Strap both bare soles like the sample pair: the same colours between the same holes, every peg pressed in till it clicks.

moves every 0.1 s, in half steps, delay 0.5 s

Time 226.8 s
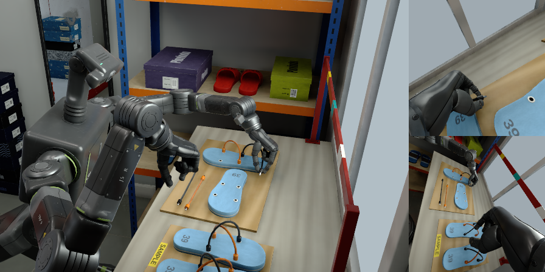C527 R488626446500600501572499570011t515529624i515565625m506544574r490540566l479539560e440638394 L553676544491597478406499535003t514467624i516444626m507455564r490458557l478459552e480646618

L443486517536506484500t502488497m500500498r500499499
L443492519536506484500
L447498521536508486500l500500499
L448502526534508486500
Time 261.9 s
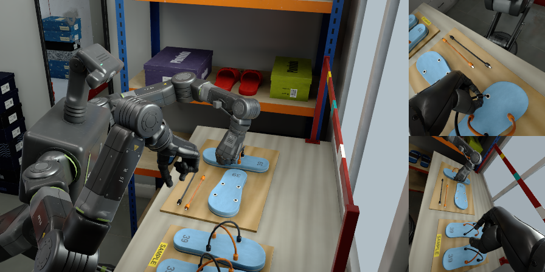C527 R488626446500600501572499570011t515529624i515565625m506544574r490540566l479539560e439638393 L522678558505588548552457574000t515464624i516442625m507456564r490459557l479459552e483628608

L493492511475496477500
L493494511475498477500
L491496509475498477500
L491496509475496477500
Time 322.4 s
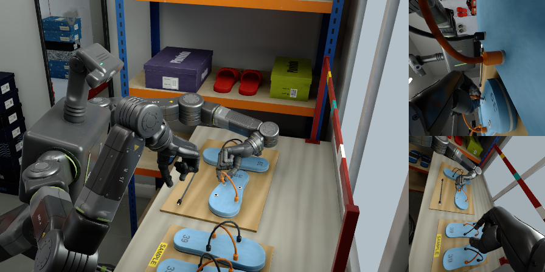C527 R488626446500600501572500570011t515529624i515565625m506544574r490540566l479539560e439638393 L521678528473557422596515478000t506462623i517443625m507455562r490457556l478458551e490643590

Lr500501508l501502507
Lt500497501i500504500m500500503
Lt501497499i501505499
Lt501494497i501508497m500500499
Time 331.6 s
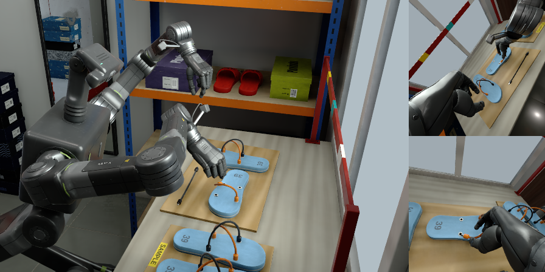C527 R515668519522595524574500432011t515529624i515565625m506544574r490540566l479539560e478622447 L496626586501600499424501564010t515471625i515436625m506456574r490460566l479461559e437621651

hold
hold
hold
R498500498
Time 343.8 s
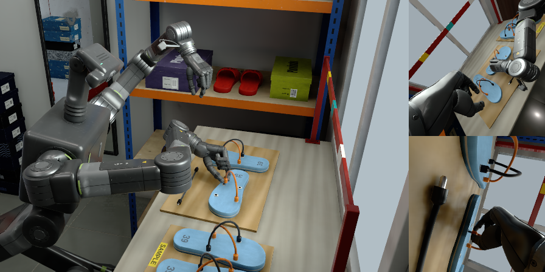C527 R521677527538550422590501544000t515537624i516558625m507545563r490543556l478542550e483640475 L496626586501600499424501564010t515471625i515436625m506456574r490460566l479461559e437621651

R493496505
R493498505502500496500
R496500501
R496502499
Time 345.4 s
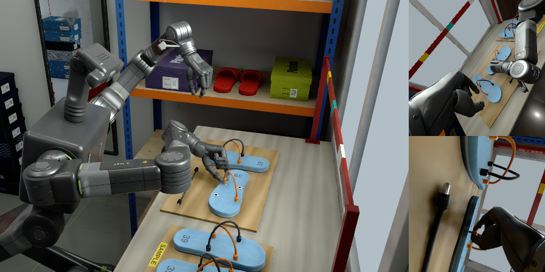C527 R520677528539550423590498544000t515537624i516558625m507545563r490543556l478542550e483641477 L496626586501600499424501564010t515471625i515436625m506456574r490460566l479461559e437621651

R497506496502500496500
hold
Ri503485493
Rt504517493
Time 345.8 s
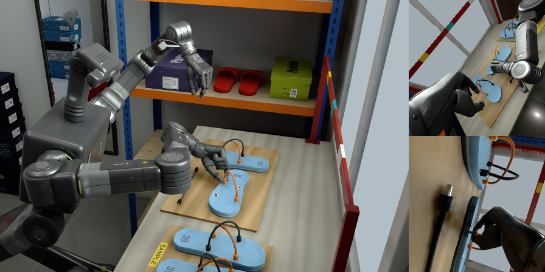C527 R520678528541550423590495544000t514538624i516558625m507545563r490543556l478542551e483642477 L496626586501600499424501564010t515471625i515436625m506456574r490460566l479461559e437621651

Rt501497502i499505503m500498511r500497510l501497508
Rt501499502i498502502
R498498498t501500501i499500501
Rt501502500i500496500l500500502
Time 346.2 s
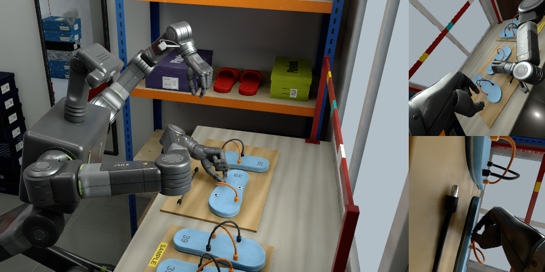C527 R520679528542550424589493544000t514542622i517551623m507545563r490543556l478542551e483643476 L497626586501600499424501564010t515471625i515436625m506456574r490460566l479461559e437622651

Rt501508497i501492497m500500499r500501499l500501500
Rt502517494i503483493m500500497r500500497l500500498
Rt501509497i501492497m500500497l501500497
Rt501504499i500497499m500500497r500500497l501501497
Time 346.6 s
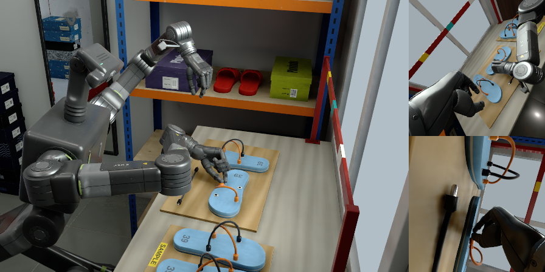C527 R520679528542550424589493544000t514541624i516555625m507543573r490540565l479539558e483642476 L496626586501600499424501564010t515471625i515436625m506456574r490460566l479461559e437621651

Rt501503499m500500497r500500497l501501498
Rt501503499i501496499m500500497r500501498l500501498
Ri501496499r500501498
Rr500501499
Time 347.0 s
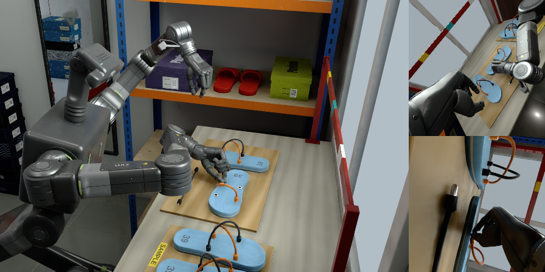C527 R520679528542550424589493544000t514543624i517552625m507543572r490540564l478539558e483643476 L497626586501600499424501564010t515471625i515436625m506456574r490460566l479461559e437621651

Rt501503499
hold
hold
R498498500i501497499
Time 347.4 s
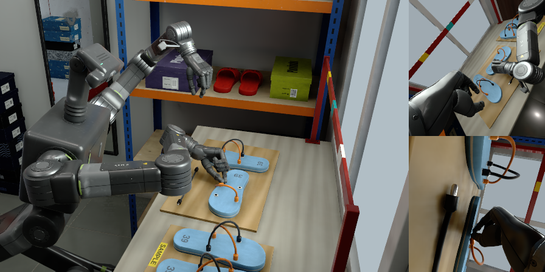C527 R520679528542550424589493544000t514542624i517553626m507543568r490541561l479540555e483643476 L497626586501600499424501564010t515471625i515436625m506456574r490460566l479461559e437621651

R496494503e497492508
hold
hold
hold
hold
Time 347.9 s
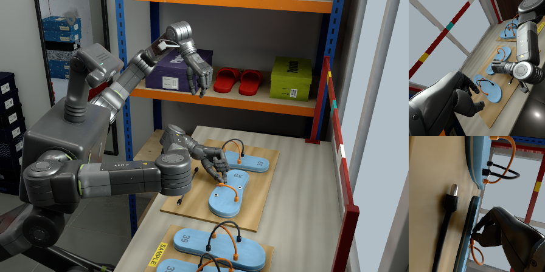C527 R520679528542550424589493544000t514542624i517553626m507543568r490541560l479541554e483643476 L497626586501600499424501564010t515471625i515436625m506456574r490460566l479461559e437621651

R498498498
Re497472508
Re492440515
R498496500e487424521
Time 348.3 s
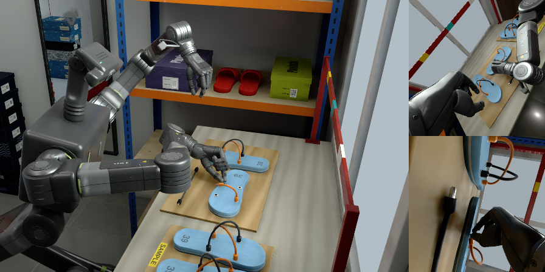C527 R519679528542550424589493544000t514542624i517553626m507543568r490541560l479541554e483641477 L496626586501600499424501564010t515471625i515436625m506456574r490460566l479461559e436621651

Re483424526
Re476422531
Re469420534
Re465426538 Le500500500
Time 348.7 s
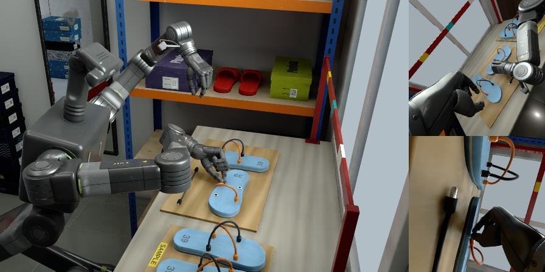C527 R519679528542550424589493544000t514542624i517553626m507543568r490541560l479541554e483640477 L497626586501600499424501564010t515471625i515436625m506456574r490460566l479461559e437621651

Re460432543
Re468450532
hold
hold
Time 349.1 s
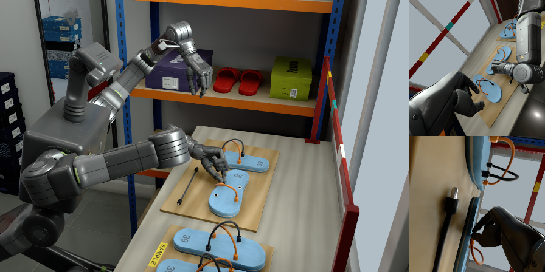C527 R519679528542549424589493544000t514542624i517553626m507543568r490541560l479541554e479624482 L497626586501600499424501564010t515471625i515436625m506456574r490460566l479461559e437621651

hold
R496494501
R493490507502502502500e507510495
R493484509507506505500e513520490
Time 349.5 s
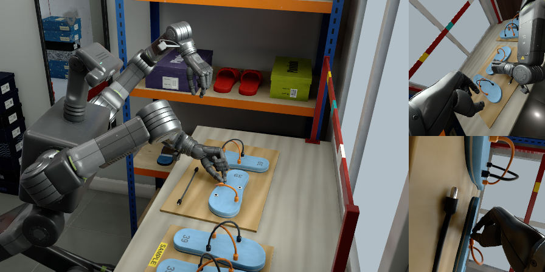C527 R519679528542549424589493544000t514542624i517553626m507543568r490541560l479541554e472610489 L496626586501600499424501564010t515471625i515436625m506456574r490460566l479461559e437621651

R495482507513510508500t500502499m500500501e519526480
R498480502521514509500t501498499i500501499m500500502r500500502l500500501e520526472
R499478496525518511500t500491500i499508500m500500504r500500503l500500502e522528467
R501478492529522512500t500486500i498513500m500500505r500500504e521532462
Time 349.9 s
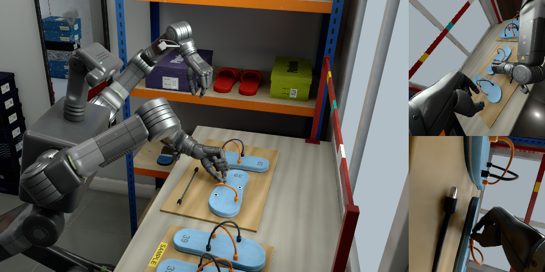C527 R519679528542550424589493544000t514542624i517553626m507543568r490541560l479541554e472609490 L497626585501600500424501564010t515471625i515436625m506456574r490460566l479461559e437621651

R501478492531522510500m500500504r500500502l500500502e521536464
R501478490531522508500t500494500r500500502e519538464
R499484490529522508500i499502500r500500502l500500502
R502480488530522506500
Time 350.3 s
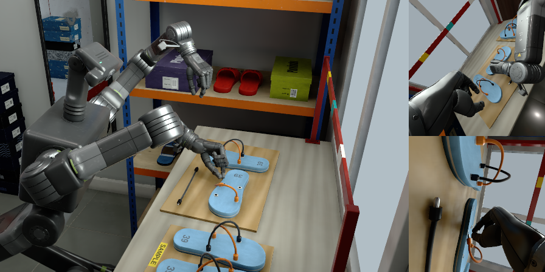C527 R518676531534558426592494538000t515541624i517553625m507543569r490541561l478541555e475613485 L497626586501600499424501564010t515471625i515436625m506456574r490460566l479461559e437621651

R499480490530522506500r500499501
R500482488532522504500l501499501
R500484488532522502500
R498486486530522502500e500496470
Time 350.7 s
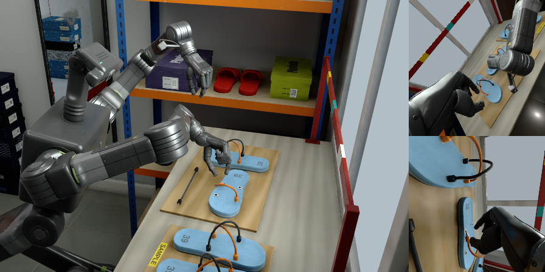C527 R518673530518575437597495522011t514528624i516566625m507543574r490541564l478540557e479620477 L496626586501600499424501564010t515471625i515436625m506456574r490460566l479461559e437621651

R496488483530522500500e494480465
R496490481531522498500t501501500e492476465
R494494481531522498500e493482463
R495496479531524496500t500501500e495494459
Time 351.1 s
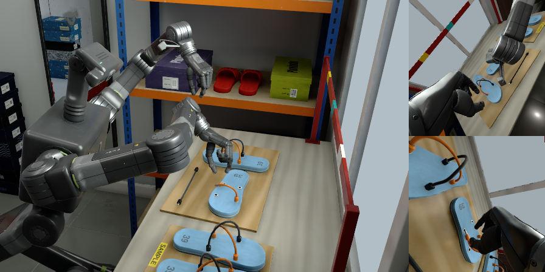C527 R518670528506588453600496505012t515528624i515566625m507543574r490540566l478540559e480623471 L497626586501600499424501564010t515471625i515436625m506456574r490460566l479461559e436621651

R493498477531524496500e498506455
R493498477531522494500e498512453
R495496479529522492500
R493498479529522492500
